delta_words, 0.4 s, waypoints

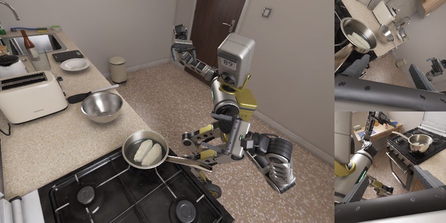R 136 375 862, 17 48 -86, -97 -8 -24, 110. L 194 420 385, -79 27 55, 31 -60 74, 98. Camera 1521, 6 67 74, 100 -10 0

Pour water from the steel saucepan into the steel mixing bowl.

R right 0 L left 2 down 7 near 11 tipaway 14 ccw 7 tipright 6 close 4
